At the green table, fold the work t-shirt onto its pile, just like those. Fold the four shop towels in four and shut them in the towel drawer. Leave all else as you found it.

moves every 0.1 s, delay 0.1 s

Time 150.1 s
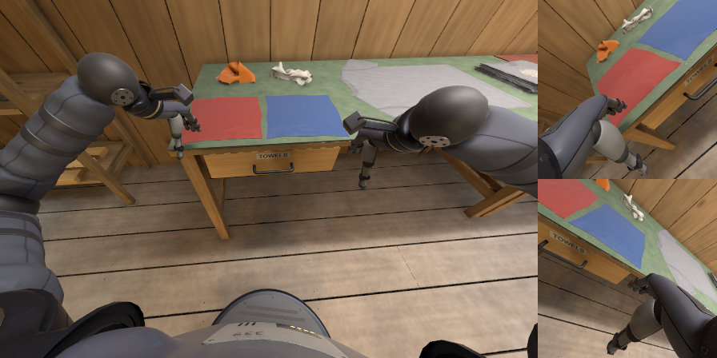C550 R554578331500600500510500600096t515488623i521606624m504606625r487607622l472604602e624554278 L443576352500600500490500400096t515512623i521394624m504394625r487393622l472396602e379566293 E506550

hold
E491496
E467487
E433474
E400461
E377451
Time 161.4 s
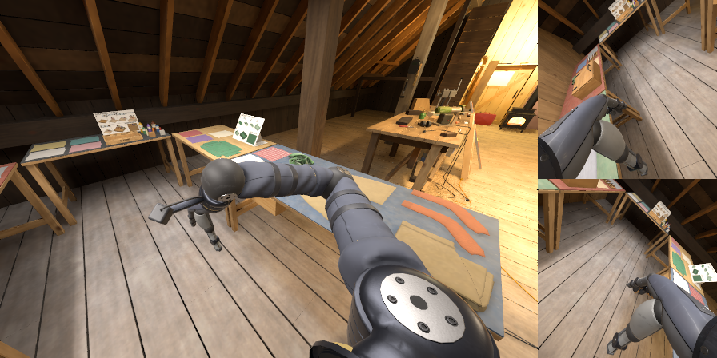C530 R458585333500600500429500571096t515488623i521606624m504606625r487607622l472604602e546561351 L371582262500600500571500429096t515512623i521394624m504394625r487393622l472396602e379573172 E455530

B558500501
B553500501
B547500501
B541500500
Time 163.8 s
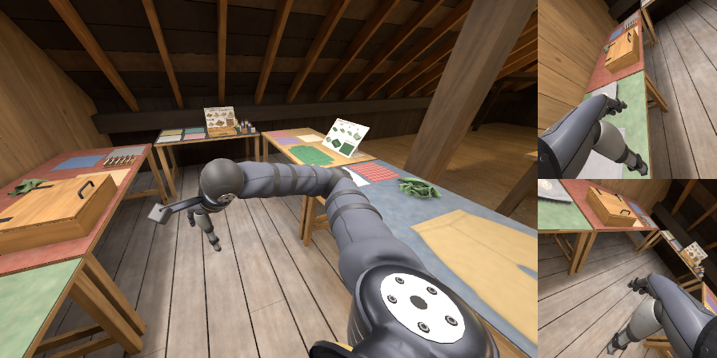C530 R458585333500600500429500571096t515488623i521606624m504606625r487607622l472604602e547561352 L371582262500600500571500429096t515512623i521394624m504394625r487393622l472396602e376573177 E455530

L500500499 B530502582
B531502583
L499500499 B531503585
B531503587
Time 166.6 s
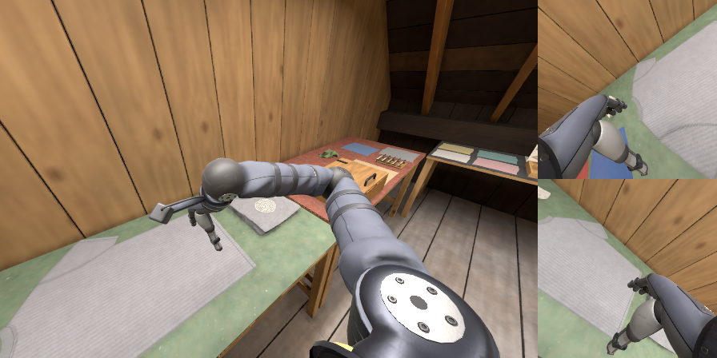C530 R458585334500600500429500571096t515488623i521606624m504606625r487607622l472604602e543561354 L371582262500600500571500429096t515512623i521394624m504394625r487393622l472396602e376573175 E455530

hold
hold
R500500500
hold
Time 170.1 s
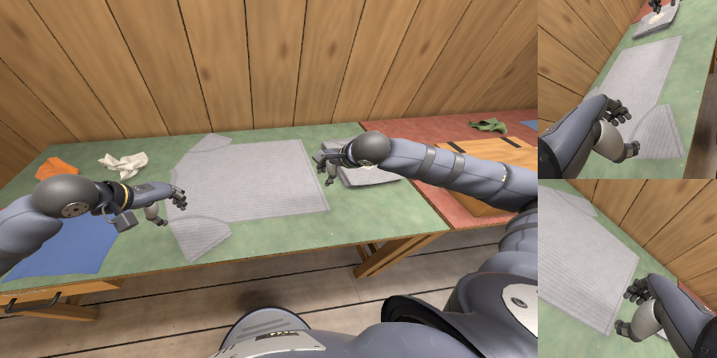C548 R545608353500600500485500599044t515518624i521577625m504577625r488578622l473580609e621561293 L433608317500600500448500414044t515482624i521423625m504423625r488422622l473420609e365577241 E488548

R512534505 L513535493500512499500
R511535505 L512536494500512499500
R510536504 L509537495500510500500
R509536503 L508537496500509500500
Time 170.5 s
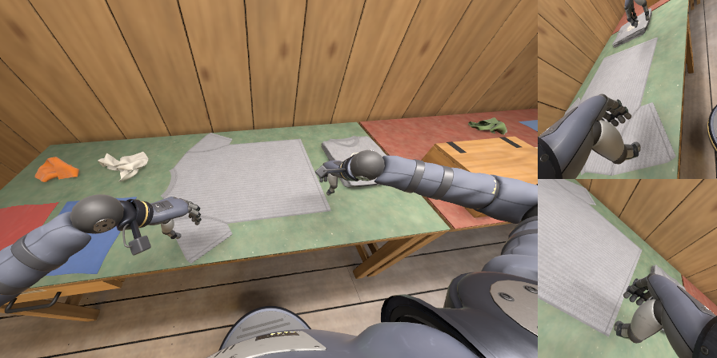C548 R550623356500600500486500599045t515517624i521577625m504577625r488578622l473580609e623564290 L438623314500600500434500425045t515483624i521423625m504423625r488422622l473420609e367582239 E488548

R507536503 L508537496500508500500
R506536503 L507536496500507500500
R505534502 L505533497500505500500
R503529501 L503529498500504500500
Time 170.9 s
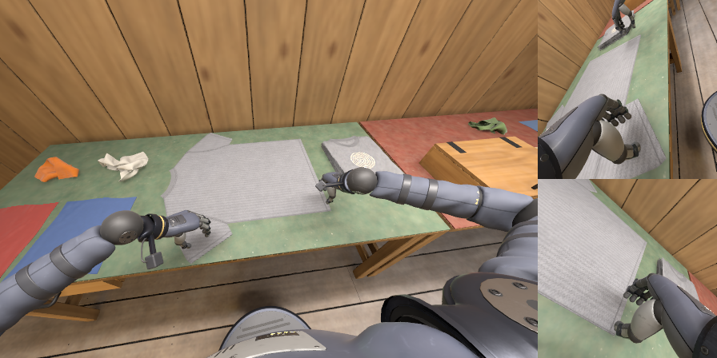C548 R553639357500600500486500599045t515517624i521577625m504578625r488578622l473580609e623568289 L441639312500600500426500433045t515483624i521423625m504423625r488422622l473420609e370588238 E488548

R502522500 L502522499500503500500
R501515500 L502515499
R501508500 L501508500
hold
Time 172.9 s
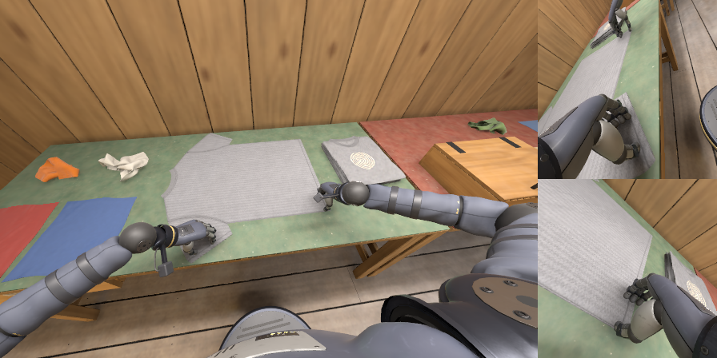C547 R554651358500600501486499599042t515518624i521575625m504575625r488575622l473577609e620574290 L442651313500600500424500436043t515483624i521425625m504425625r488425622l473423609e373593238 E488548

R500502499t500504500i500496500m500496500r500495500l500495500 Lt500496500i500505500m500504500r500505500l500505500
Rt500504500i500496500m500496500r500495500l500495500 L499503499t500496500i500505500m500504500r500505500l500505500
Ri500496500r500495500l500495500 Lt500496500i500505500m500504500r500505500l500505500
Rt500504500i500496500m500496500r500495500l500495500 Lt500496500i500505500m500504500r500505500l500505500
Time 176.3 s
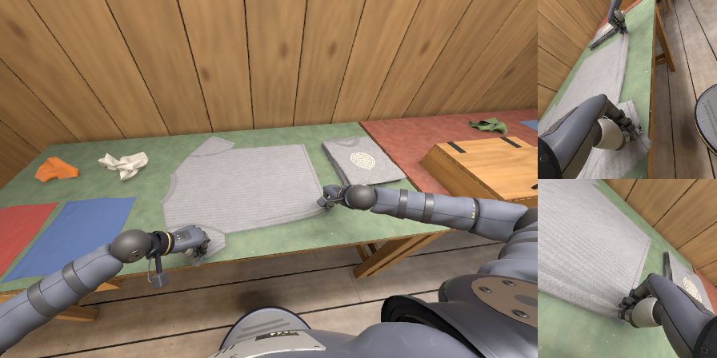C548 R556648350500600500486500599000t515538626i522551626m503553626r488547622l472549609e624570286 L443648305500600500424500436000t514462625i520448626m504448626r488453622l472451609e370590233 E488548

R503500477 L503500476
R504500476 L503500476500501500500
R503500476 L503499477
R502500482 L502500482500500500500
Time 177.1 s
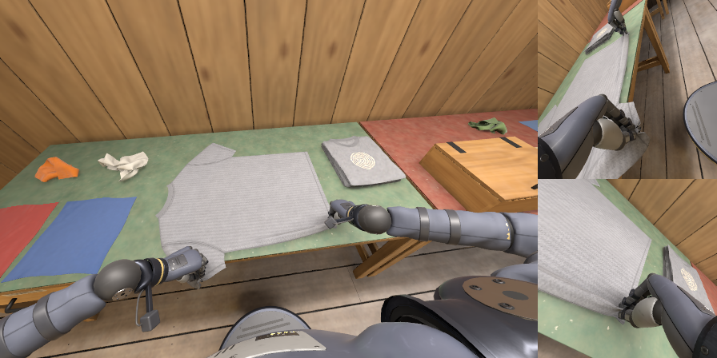C548 R558648334500600500486500599000t515538626i522551626m503553626r488547622l472549609e628566278 L446647289500600500423500436000t514462625i520448626m504448626r488453622l472451609e367584223 E488548

R501499491e503516480 L501500491
R501500490e502521475 L501500490
R502501489e501524469 L501500489
R502500488e499526465 L502500488
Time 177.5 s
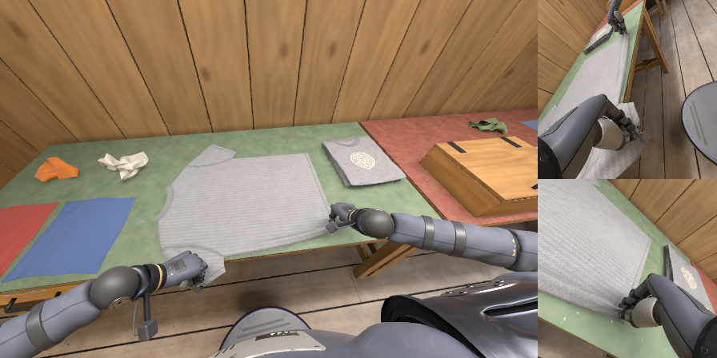C548 R557647330500600500486500599000t515538626i522551626m503553626r488547622l472549609e629574269 L446647285500600500423500436000t514462625i520448626m504448626r488453622l472451609e367583221 E488548

R504500487e496528462 L502500486
R504500485e492530457 L502500484
R504500483e487531454 L502500483
R503500486e486526461 L502500486
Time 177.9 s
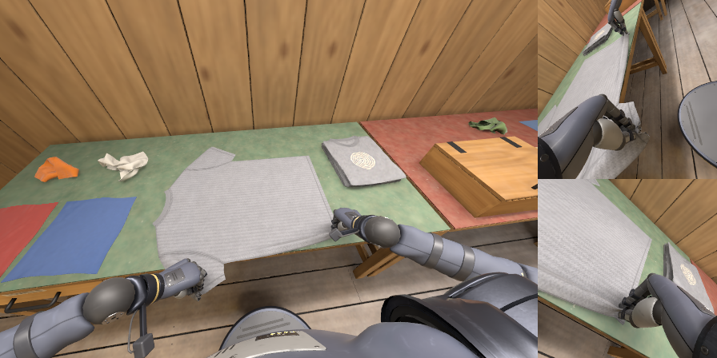C548 R559648325500600500486500599000t515538626i522551626m503553626r488547622l472549609e627585253 L447647279500600500423500436000t514462625i520448626m504448626r488453622l472451609e366580218 E488548

R502500490e489518472 L501500490
Re494509486 L501500495
hold
R500500500
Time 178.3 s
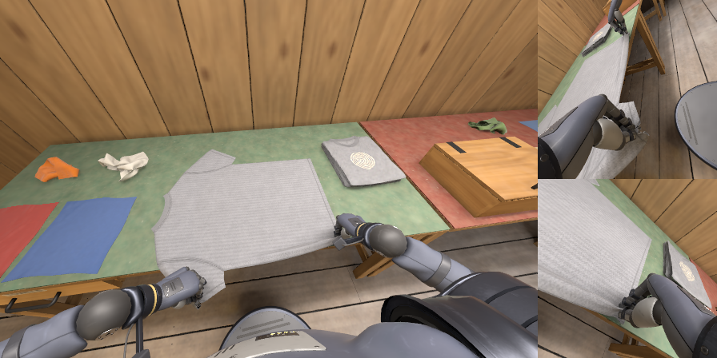C548 R560648320500600500486500599000t515538626i522551626m503553626r488547622l472549609e623593241 L447647275500600500423500436000t514462625i520448626m504448626r488453622l472451609e365578216 E488548

hold
hold
hold
hold
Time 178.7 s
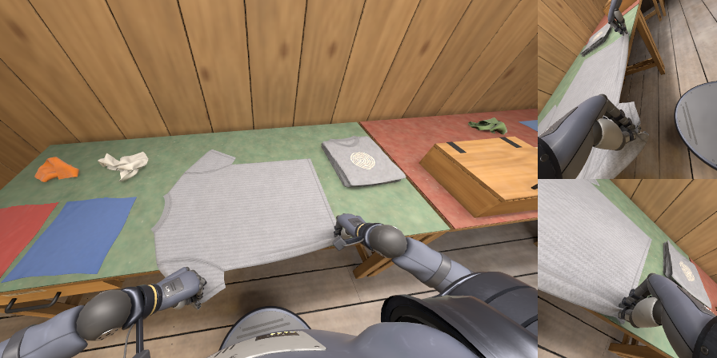C548 R560648320500600500486500599000t515538626i522551626m503552626r488547622l472549609e623593241 L447648275500600500423500436000t514462625i520448626m504448626r488453622l472451609e365578216 E488548

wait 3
R500498501499500500500 L499496503
R500497502498500500500 L499491507
R500495502497500500500 L498485512
R500494502496500499500 L498482514
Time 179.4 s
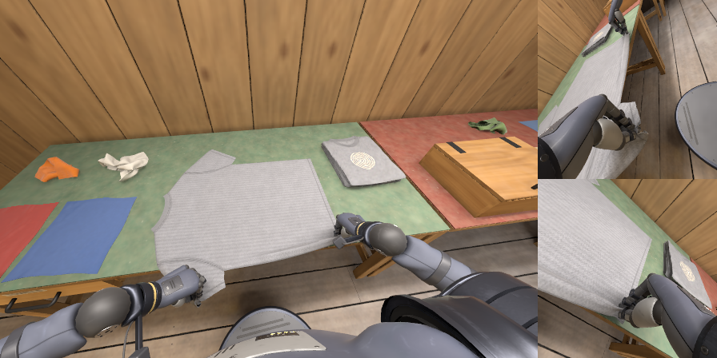C548 R560647321500600498486502599000t515538626i522551626m503552626r488547622l472549609e623593243 L447645277500600500423500436000t514462625i520448626m504448626r488453622l472451609e365578217 E488548

R500494503496500499500 L498481515
R500494504496500499500 L498481516
R500494504496500500500 L498481517
R499494504496500500500 L498482516
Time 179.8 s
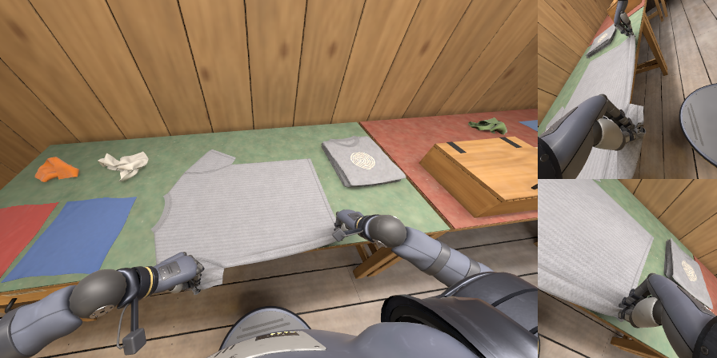C548 R560645321501600493486507599000t515538626i522551626m503552626r488547622l472549609e624592248 L446638283500600500423500436000t514462625i520448626m504448626r488453622l472451609e365577220 E488548

R500495504495500499500 L498482516
R500495504495500499500 L498482517
R499496504496500500500 L497482517
R499496504496500500500 L497482517
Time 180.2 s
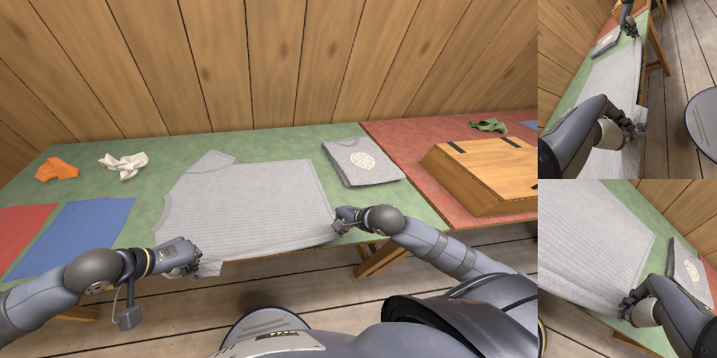C548 R559642323502599486487514598000t515538626i522551626m503552626r488547622l472549609e624591254 L445629291500600500423500436000t514462625i520448626m504448626r488453622l472451609e365578226 E488548

R499495505496500499500 L498481516
R500495505496500499500 L498481516
R500497505496500499500 L498482517
R499497506496500500500 L498483517
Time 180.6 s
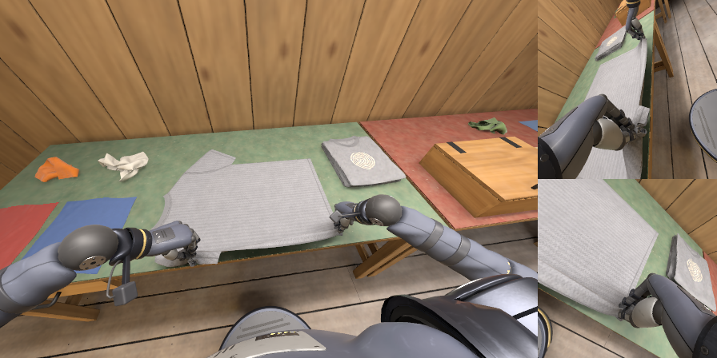C548 R559640325503598480487520597000t515538626i522551626m503552626r488547622l472549609e623592259 L444621298500600500423500436000t514462625i520448626m504448626r488453622l472451609e365579232 E488548

R499497507496500500500 L498484518
R499497507495500499500 L497485519
R499497507495500499500 L497487520e503500518
R499497508494500499500 L497488521
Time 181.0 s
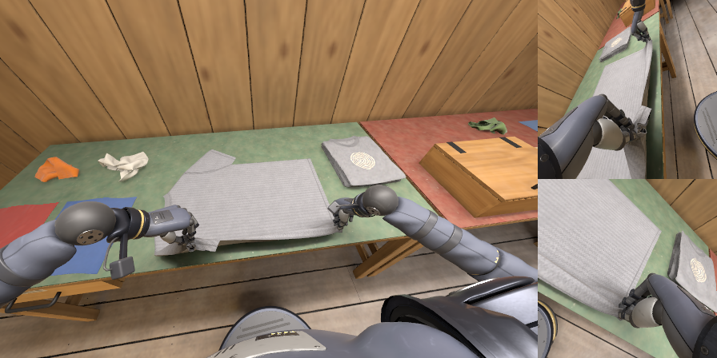C548 R559639327504597474487526596000t515538626i522551626m503552626r488547622l472549609e622593264 L443615305500600500423500436000t514462625i520448626m504448626r488453622l472451609e366580237 E488548

R499497509494500499500 L497489522
R499497510494500499500 L497490523
R499498509494500499500 L496492524
R498498509494500499500 L496495524
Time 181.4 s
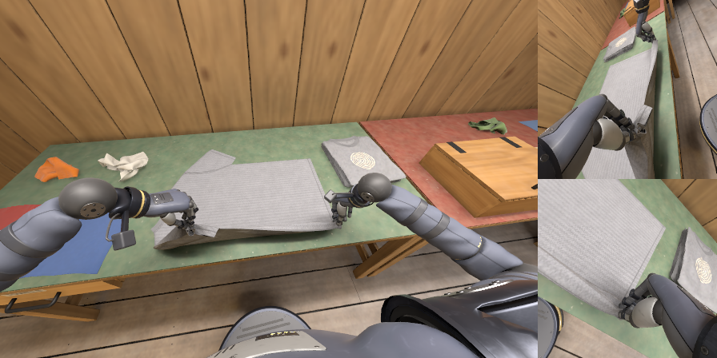C548 R558638331505594465487535593000t515538626i522551626m504552626r488547622l472549609e618595272 L442610315500600500423500436000t514462625i520448626m504448626r488453622l472451609e369581247 E488548

R498499509494500500500 L497498524
R499500509494500500500 L497501523
R499501508495500499500 L497503523
R499502507495500499500 L497506523
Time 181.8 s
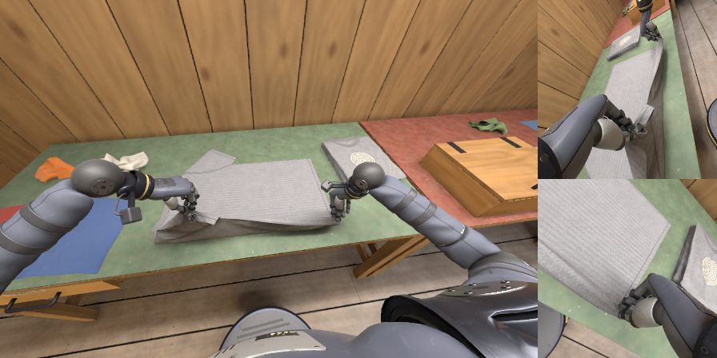C548 R558637334505591458488543590000t515538626i522551626m504552625r488547622l472549609e615597277 L441610324500600500423500436000t514462625i520448626m504448626r488453622l472451609e371583252 E488548

R499502507496500499500 L496508523
R499502507496500499500 L496510522
R499503507496500499500 L497511522
R499503506496500500500 L497511521
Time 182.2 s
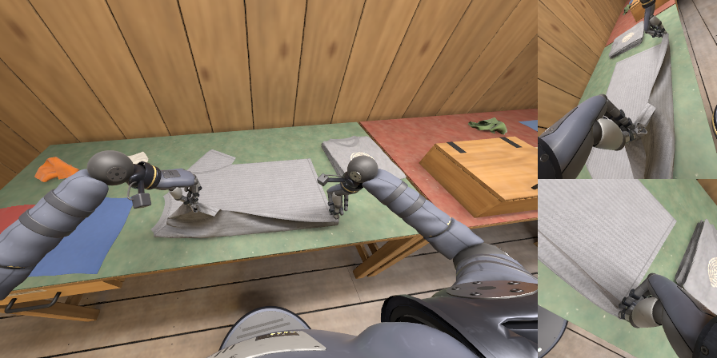C548 R557638337507587452488549587000t515538626i522551626m504552625r488547622l472549609e611598281 L439613334500600500423500436000t514462625i520448626m504448626r488453622l472451609e375585258 E488548

R499503506496500500500e497497510 L497512521
R499503506496500499500e498494511 L497513520
R500504506496500499500 L497515519
R499505505496500500500 L497516518
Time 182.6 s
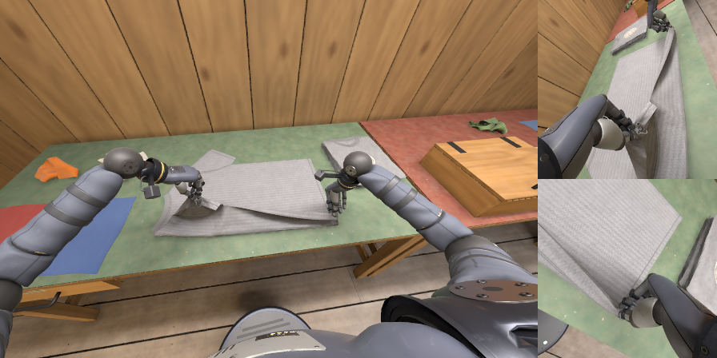C548 R557639339507584447489554583000t515539626i522551626m504551625r488547622l472549609e609598286 L438618343500600500423500436000t514462625i520448626m504448626r488453622l472451609e379587263 E488548

R499505504497500500500 L498517517
R499505504497500499500e497497508 L498517517
R500505505497500499500e498495509 L498518516
R500505505497500500500e498495508 L498519515
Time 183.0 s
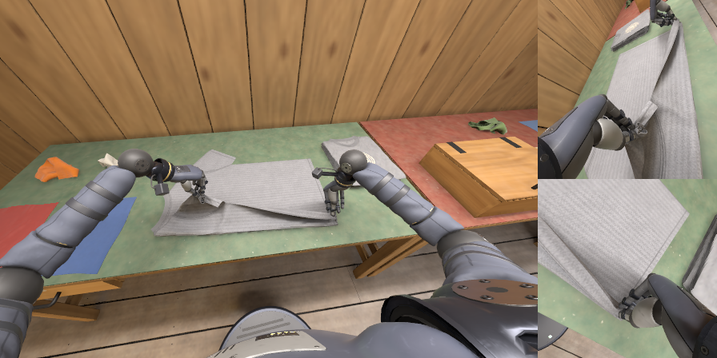C548 R557641341508581442489559580000t515539626i522551626m504551625r488547622l472549609e607598289 L437625350500600500423500436000t514462625i520448626m504448626r488453622l472451609e383590267 E488548

R499505504497500500500 L498520514
R500505505498500500500 L498520513
R500506505498500500500 L498521512
R500506504498500499500 L498521512
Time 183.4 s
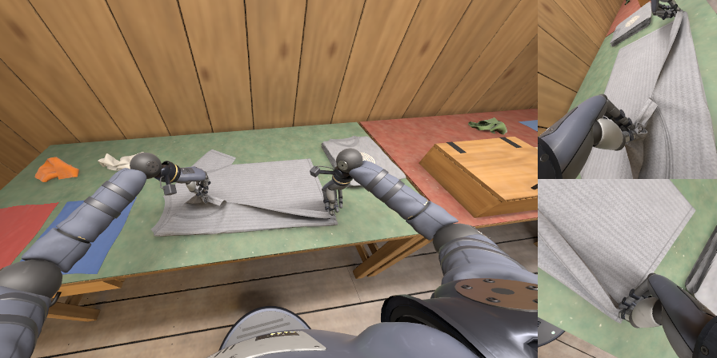C548 R557644343508578438489562578000t515539626i522551626m504551625r488547622l472549609e605597292 L436635357500600500423500436000t514462625i520448626m504448626r488453622l472451609e388593271 E488548

R499506503 L498519510
R499505503499500500500 L499517508
R500504502 L499513505
R500503502 L500509503
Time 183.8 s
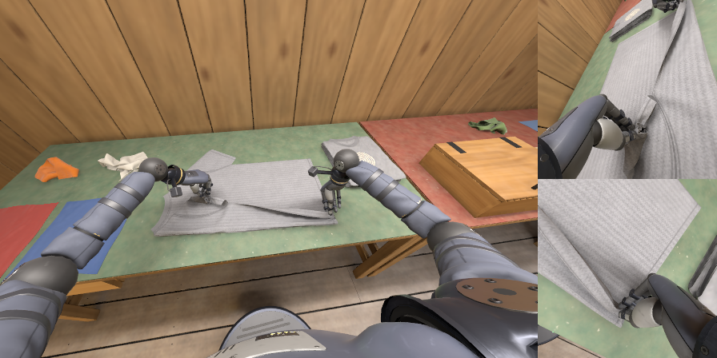C548 R556646345509577437490564576000t515539626i522551626m504551625r488547622l472549609e604598293 L435642361500600500423500436000t514462625i520448626m504448626r488453622l472451609e391595273 E488548

hold
L500502500
hold
L499500500
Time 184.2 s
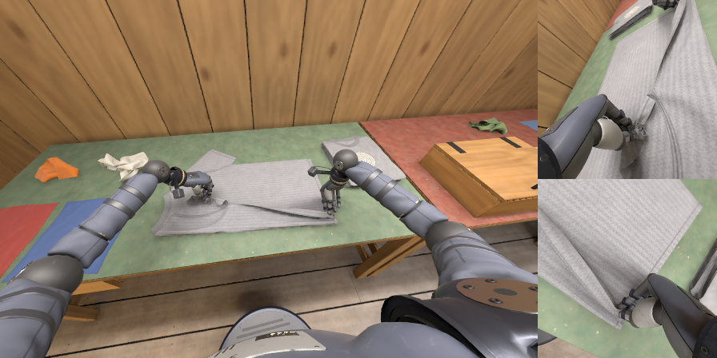C548 R556647345508577437489564576000t515539626i522551626m504551625r488547622l472549609e603598293 L435645362500600500423500436000t514462625i520448626m504448626r488453622l472451609e392596273 E488548

hold
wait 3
L500501497
R500500499 L501501494
L501502490
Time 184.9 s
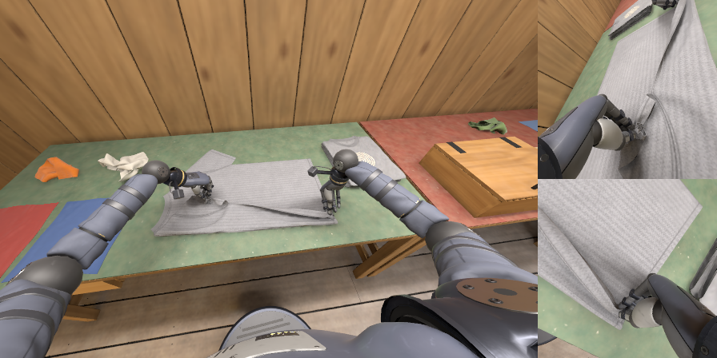C548 R556647345508577437490564576000t515539626i522551626m504551625r488547622l472549609e603598293 L435645361500600500423500436000t514462625i520448626m504448626r488453622l472451609e392596273 E488548

R500500499 L502503488
R500501499 L502503487
L502503488
L501503489
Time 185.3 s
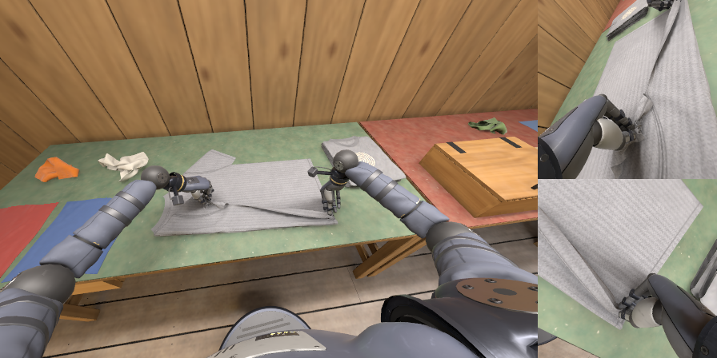C548 R556647345508577437490564576000t515539626i522551626m504551625r488547622l472549609e603598293 L436646356500600500423500436000t514462625i520448626m504448626r488453622l472451609e390597269 E488548

L502502491
R501500499 L501502493
L500502495
R500500500 L500501497
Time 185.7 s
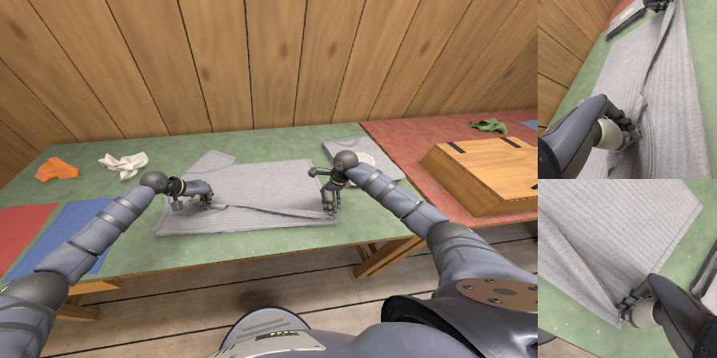C548 R556647345509577437490564576000t515539626i522551626m504551625r488547622l472549609e604598293 L437647353500600500423500436000t514462625i520448626m504448626r488453622l472451609e388598266 E488548

hold
hold
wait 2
L501499500
L500494499499500500500
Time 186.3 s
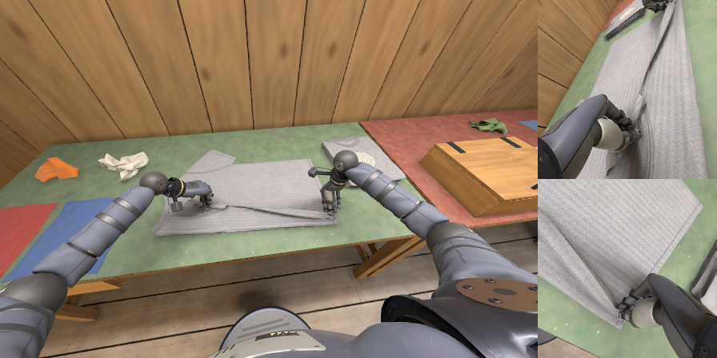C548 R556647345509577437490564576000t515539626i522551626m504550625r488547622l472549609e604598293 L437647352500600500423500436000t514462625i520448626m504448626r488453622l472451609e388598265 E488548

L500487499498500500500
L499479498497500500500
L500475497496500499500
L500473495496500499500
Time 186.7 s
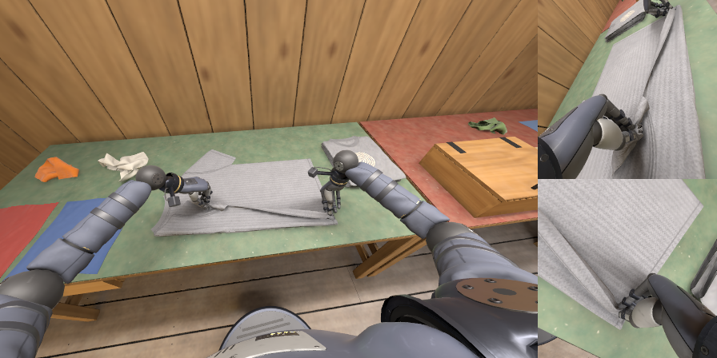C548 R556647345508577437490564576000t515539626i522551626m504550625r488547622l472549609e604598293 L437640351501600496423498436000t514462625i520448626m504448626r488453622l472451609e386595267 E488548

L499473494496500500500e492487503
L500474491497500500500e491487501
L501475489497500499500
L501476486497500499500
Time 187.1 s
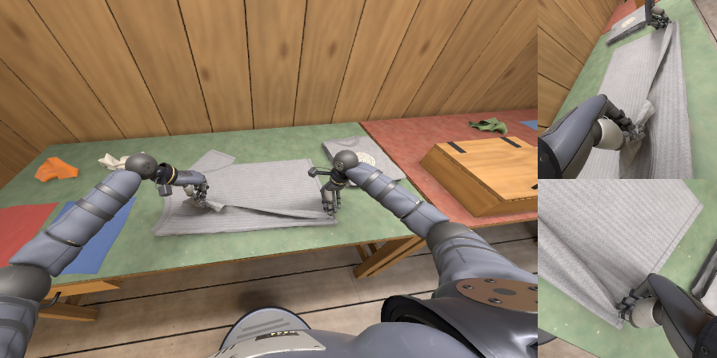C548 R556647345508577437489564576000t515539626i522551626m504550625r488547622l472549609e604598293 L437628348501600491423495436000t514462625i520448626m504448626r488453622l472451609e383590267 E488548

L501477484497500500500
L501480482498500500500
L501482480498500500500
L502485477498500500500
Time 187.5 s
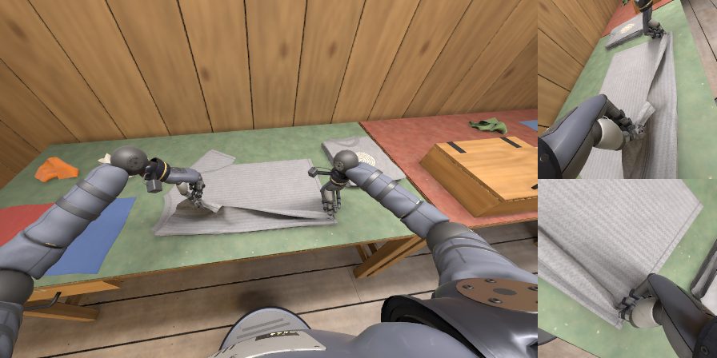C548 R556647345508577437489564576000t515539626i522551626m504550625r488547622l472549609e604598293 L437620341501599489423494436000t514462625i520448626m504448626r488453622l472451609e380587265 E488548

L502489476498500499500
L502494474497500499500
L502498473
L503501473498500500500
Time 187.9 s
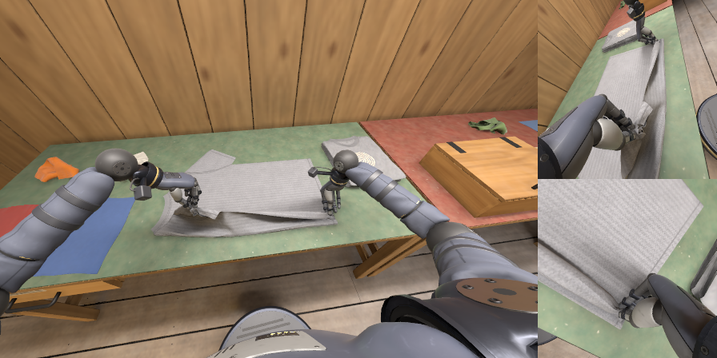C548 R556647345508577437490564576000t515539626i522551626m504550625r488547622l472549609e604598293 L438616330502599486423492436000t514462625i520448626m504448626r488453622l472451609e376586260 E488548

L503502473498500500500
L503502473
L503503473
L502504476499500500500
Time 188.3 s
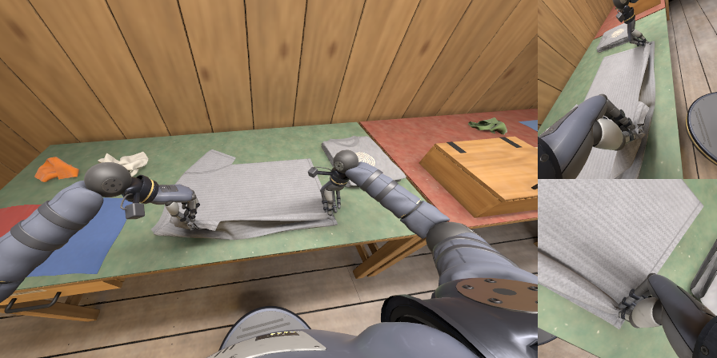C548 R556647345508577437489564576000t515539626i522551626m504550625r488547622l472549609e604598293 L439617319502599484423491436000t514462625i520448626m504448626r488453622l472451609e372585252 E488548

L502504479
L502503485
L502502490
L501501494
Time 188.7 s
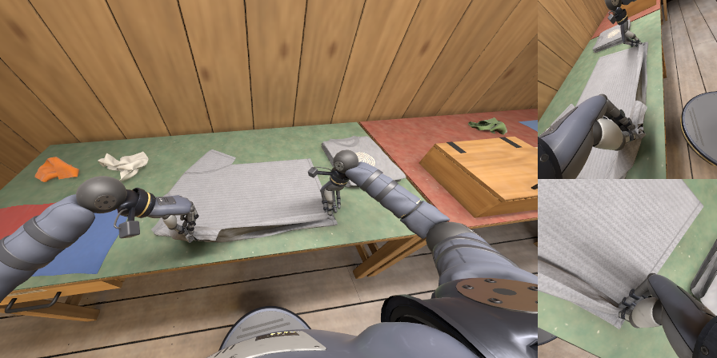C548 R556647345508577437490564576000t515539626i522551626m504550625r488547622l472549609e604598293 L440619311502599483423491436000t514462625i520448626m504448626r488453622l472451609e369584245 E488548

hold
hold
hold
hold
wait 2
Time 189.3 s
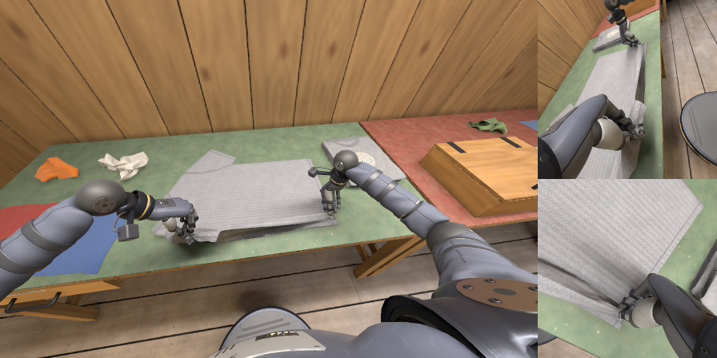C548 R556647345508577437490564576000t515539626i522551626m504550625r488547622l472549609e604598293 L440619310502599483423491436000t514462625i520448626m504448626r488453622l472451609e369583245 E488548

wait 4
R501497496501500500500 L500502495
R501494493504500500500 L501503489502500500500
R501490489507500501500 L502504483504500500500
R500489486508500501500 L503506479504500501500
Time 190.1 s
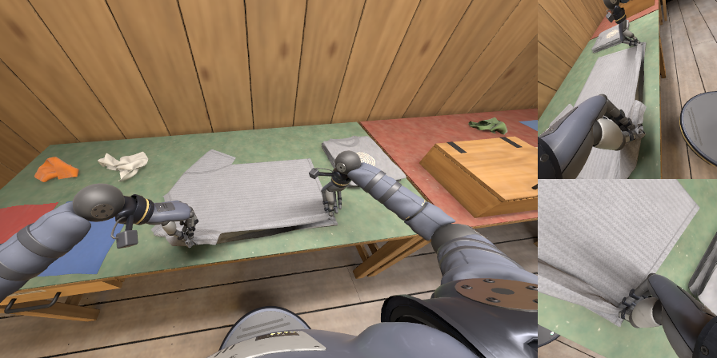C548 R557646343508579440489561579000t515539626i522551626m504550625r488547622l472549609e605597291 L441620307502599485423492436000t514462625i520448626m504448626r488453622l472451609e368583242 E488548

R501489485508500501500 L503508478504500501500
R501491485508500502500 L503509479504500500500
R502494486508500502500 L503510479504500500500
R502496486507500501500 L503511479504500501500
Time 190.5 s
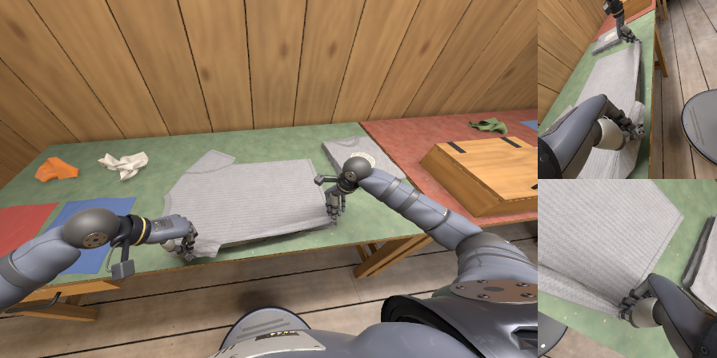C548 R557642337507586450488551585000t515539626i522552626m504550625r488547622l472549609e613594285 L442623298501600491423495436000t514462625i520448626m504448626r488453622l472451609e366580234 E488548

R502498486507500501500 L503513480503500501500
R502499486506500501500e512493483 L503514482502500500500
R502500487506500501500 L503514483502501500500
R502501487506500501500 L503515483503501500500
